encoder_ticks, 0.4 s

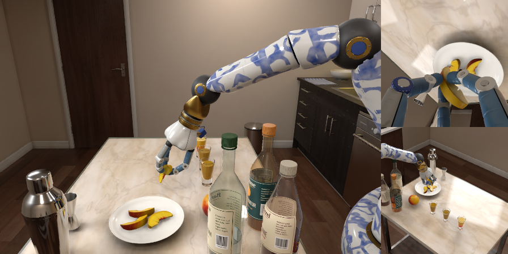R joints 52 28 -14 90 18 38 -140, 360 -523 1080, 27 -35 -89, 45 87 -21, 9, tips 0 -11 144, 12 6 145, -12 5 145. Torso joints 575. Camera 800 27 1444, -66 -67 -33, -71 70 -1
2636,2364,1888,3067,2255,2483,460,9,0,-11,144,12,6,145,-12,5,145,575

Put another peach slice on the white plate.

2633,2424,1975,3050,2342,2395,359,0,0,-8,143,4,3,141,-4,2,141,575
